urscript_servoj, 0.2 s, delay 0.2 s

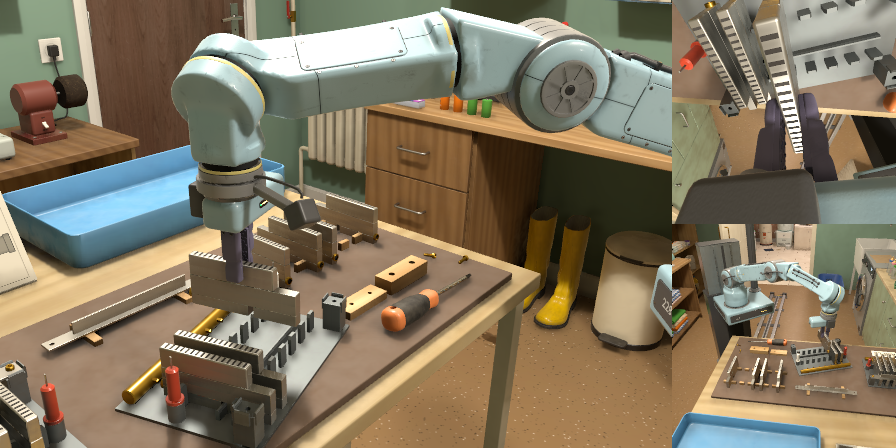R joints -15 65 -6 32 -25 99 1, 751 162 150, 0 0 -100, -34 -94 0, 11. Torso joints 581. Base. Camera 616 791 476, 4 -92 -40, -100 -5 1
servoj([-0.2579, 1.1406, -0.1083, 0.5668, -0.4345, 1.7335, 0.0107])
rq_move(217)
set_torso([0.581])
set_base([0.000, 0.000, 0.0000])

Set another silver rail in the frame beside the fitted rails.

servoj([-0.2772, 1.1955, -0.0969, 0.5693, -0.4090, 1.6524, 0.0551])
rq_move(255)
set_base([0.000, 0.000, 0.0003])
